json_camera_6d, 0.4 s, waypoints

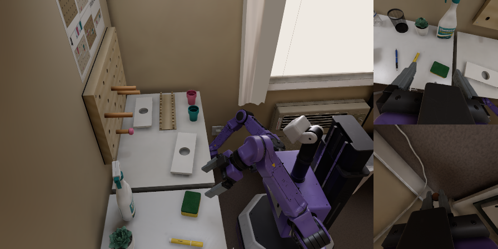R 193 283 2051, 13 51 85, -45 79 -41, 18. L 73 191 938, -69 56 45, -6 -67 74, 94. Base. Camera 1723, -2 -74 -67
{"right": {"position": [0.193, 0.283, 2.051], "rotation": [0.884, 0.333, -0.329, -0.451, 0.795, -0.406], "gripper": 0.018}, "left": {"position": [0.073, 0.191, 0.938], "rotation": [-0.717, -0.488, -0.497, -0.062, -0.665, 0.744], "gripper": 0.094}, "base": [0.000, 0.000, 0.000]}

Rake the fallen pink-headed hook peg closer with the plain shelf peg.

{"right": {"position": [0.187, 0.274, 2.057], "rotation": [0.978, 0.111, -0.174, -0.171, 0.910, -0.378], "gripper": 0.000}, "left": {"position": [0.073, 0.191, 0.938], "rotation": [-0.717, -0.488, -0.497, -0.062, -0.666, 0.744], "gripper": 0.094}, "base": [0.000, 0.000, 0.000]}
